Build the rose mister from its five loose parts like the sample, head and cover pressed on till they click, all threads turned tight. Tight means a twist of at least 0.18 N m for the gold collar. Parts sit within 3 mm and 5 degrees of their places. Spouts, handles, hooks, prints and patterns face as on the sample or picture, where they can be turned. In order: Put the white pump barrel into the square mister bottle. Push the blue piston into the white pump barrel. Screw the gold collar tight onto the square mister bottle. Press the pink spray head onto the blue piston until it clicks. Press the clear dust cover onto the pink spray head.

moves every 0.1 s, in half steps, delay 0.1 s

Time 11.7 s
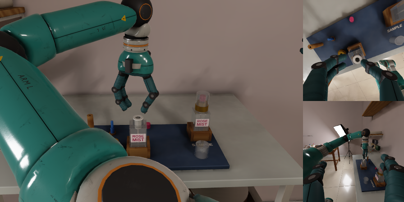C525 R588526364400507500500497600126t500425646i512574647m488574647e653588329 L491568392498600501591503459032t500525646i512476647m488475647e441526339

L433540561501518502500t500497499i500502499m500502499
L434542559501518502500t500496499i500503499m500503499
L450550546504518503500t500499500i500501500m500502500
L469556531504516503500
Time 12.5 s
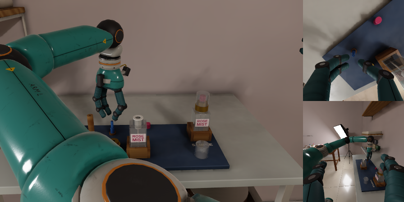C525 R588526364400507500500497600126t500425646i512574647m488574647e653588328 L473586410496600503580505440020t500519646i512482647m488482647e441532341

hold
hold
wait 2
L505506504
L508516511
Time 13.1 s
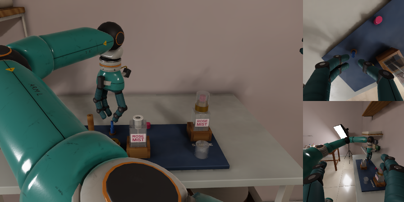C525 R588526364400507500500497600126t500425646i512574647m488574647e653588328 L473586410495600503580505440020t500519646i512482647m488482647e441532341

L507530510
L502538504
L499536498
L499528498t500496500i500505500m500504500
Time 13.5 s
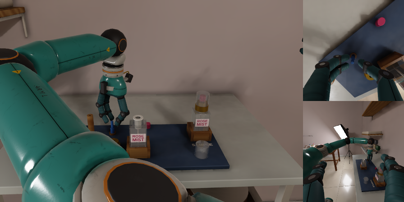C525 R588526364400507500500497600126t500425646i512574647m488574647e653588328 L474592411495600503580505440020t500519646i512482647m488482647e442535343

L500522500t500495500m500505500
L500516500t500495500i500506500m500505500
L500510500t500495500i500506500m500505500
Lt500495500i500506500m500505500
